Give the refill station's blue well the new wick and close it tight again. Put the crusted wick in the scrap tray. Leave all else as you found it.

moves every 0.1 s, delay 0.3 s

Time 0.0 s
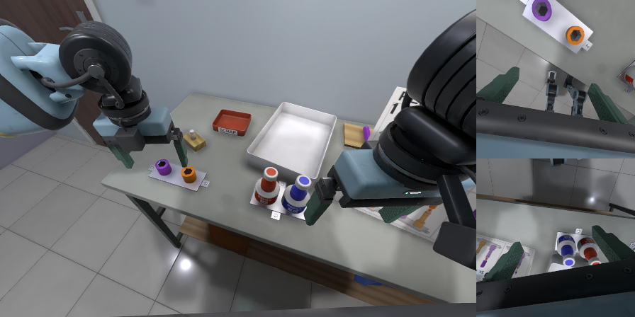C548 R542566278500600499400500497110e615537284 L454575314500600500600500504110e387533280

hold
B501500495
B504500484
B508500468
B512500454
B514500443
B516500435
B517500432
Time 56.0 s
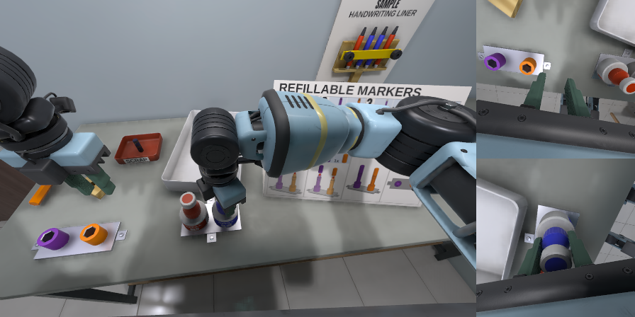C548 R491599300501600500542499409038e568544301 L431576298500600500600500504032e366534257

R498500500502553501500e501501500
R498500500502553501500
R499500500501553501500
R499500501501554501500e500500500
R499500501501554500500
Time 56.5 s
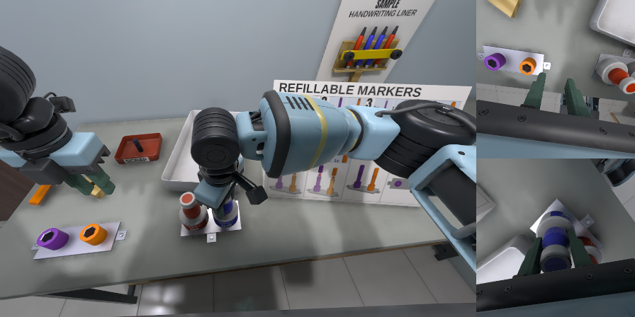C548 R491599299500600499446500416038e568546301 L431576297500600500600500504032e366534257

R499500501501554500500
R499500501501553500500
R499500501501552500500e499501500
R499500501501553500500
R500500501501553500500
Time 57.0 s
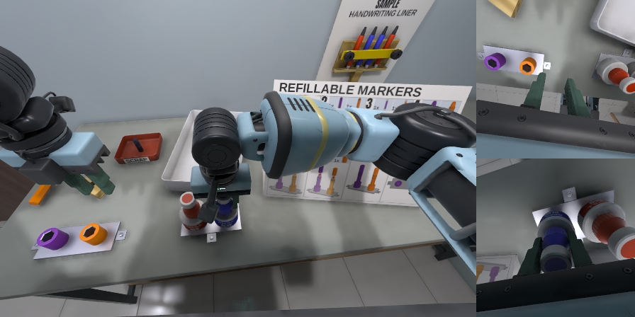C548 R491599299500600499400500502038e569547301 L431575297500600500600500504032e366534257

R500500501501548500500e499501500
R500500501501541500500
R500500501501525500500
hold
hold
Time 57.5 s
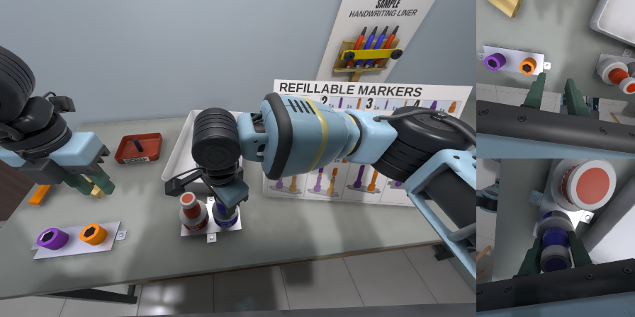C548 R491599299500600500443500582038e569548301 L431575297500600500600500504032e366534257

hold
R500500500500495500513
R500500500500487500500
R500500500501471500500
R500500500501455500500
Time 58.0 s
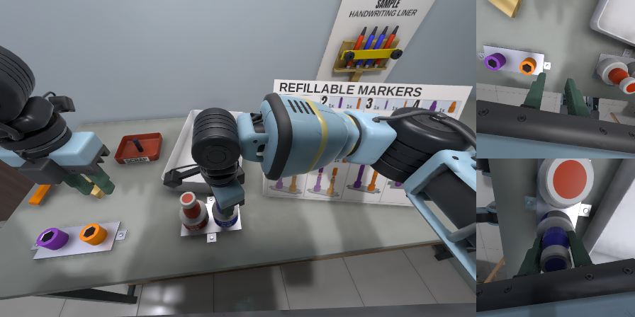C548 R491599299500600500454500589038e569549301 L431575297500600500600500504032e366534257

R500500500500448499500e500495500
R500500500500447499500
R500500500500448500500
R500500500499447500500e500495501
R500499500500447499500
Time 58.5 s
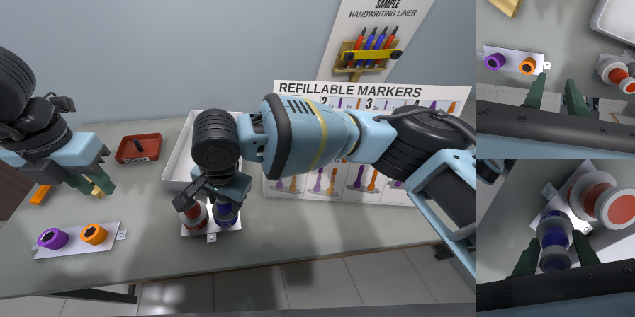C548 R491599300500600500407500537051e569548301 L431576298500600500600500504032e366534258

R500499500500447499500
R500500500500447500500
R500501500500446500500
R500500500500447499500e499496500
R500500500500447499500
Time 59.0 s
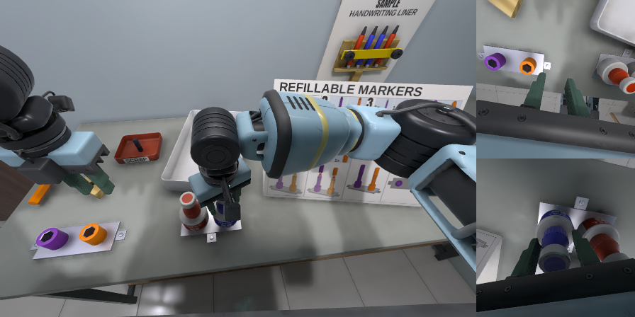C548 R491599299500600500419500442051e569545301 L431575297500600500600500504032e367534257

R500500500499447500500
R500500500499447500500e500497500
R500500500500447500500
R500500500501447500500
R500500500500447499500
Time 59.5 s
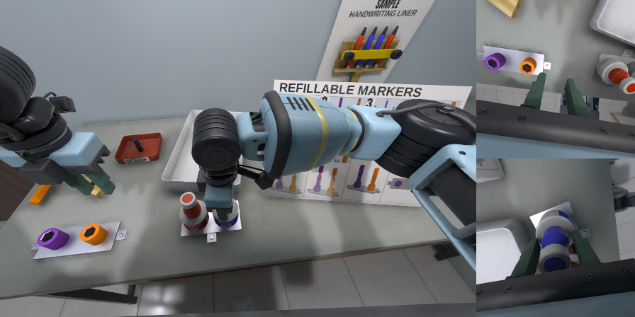C548 R491599299500600500506500400051e569545301 L431576297500600500600500504032e366534258

R500500500500446499500e499497500
R499500500500447500500
R500500500500448500500
R500500500500447500500
R500500500500447500500e500496500
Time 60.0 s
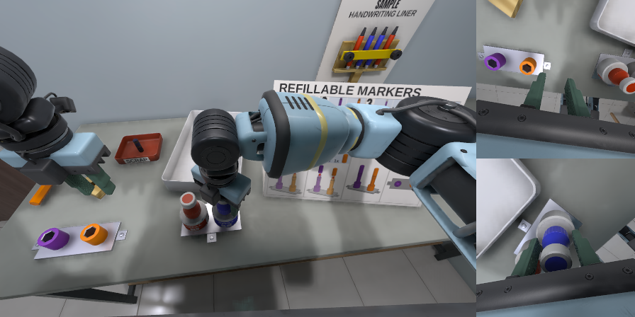C548 R491600300500600500588500453051e569544301 L431576298500600500600500504032e366534258

R500500500500447499500
R500500500500447499500
R500500500500447500500
R500500500500448500500
R500500500500451500500e500497500
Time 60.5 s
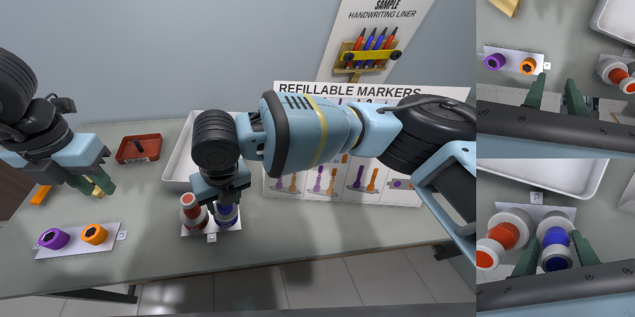C548 R491600300500600500587500550051e568543301 L431576298500600500600500504032e366534258

R500500500500459500480
R500500500500481500500
R500500500500504500500
R500500500500528500500
R500500500500545500500e499500500
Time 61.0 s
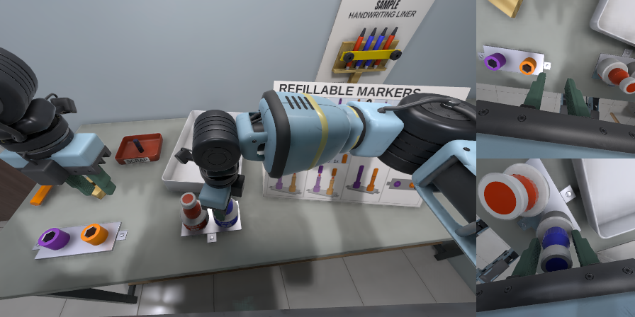C548 R491600300500600501520500598043e569543301 L431576298500600500600500504032e366534258

R500500500500552500500
R500500500500553500490
R500500499500553501500e500500500
R500500499500553501500
R499500499500553501500
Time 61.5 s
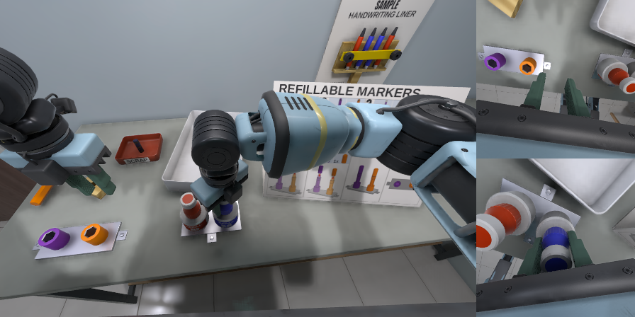C548 R491600300500600500577500563039e569544301 L431576298500600500600500504032e366534258

R499500499500553501500e500502500
R499500499500553501500
R499500499501553501500
R499500499501553501500e501501500
R499500499501553501500
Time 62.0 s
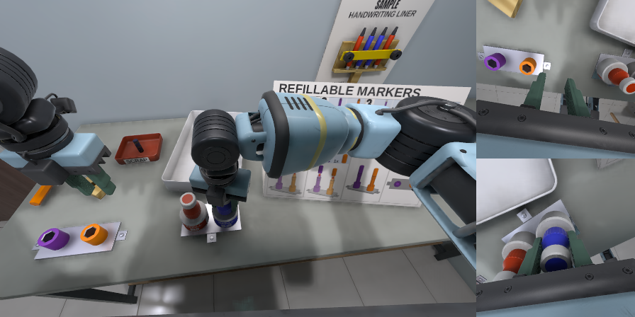C548 R491600300501600500595499468038e568544301 L431576298500600500600500504032e366534257

R499500500501553501500
R498500500501552501500e501501500
R498500500502553501500
R498500500502553501500
R499500500502553501500e500500500
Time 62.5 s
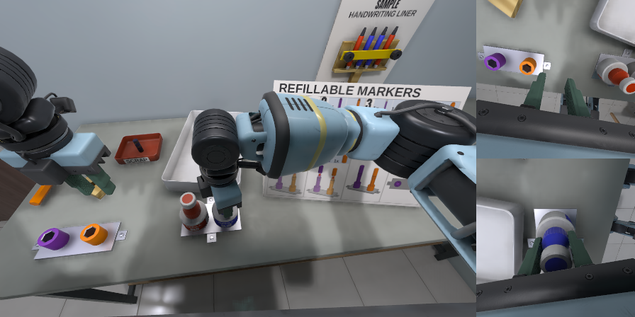C548 R491600300501600499523499403038e568546301 L431576298500600500600500504032e366534257

R499500500501553500500
R499500500501553500500
R499500500501553500500e499501500
R499500501501553500500
R499500501501553500500
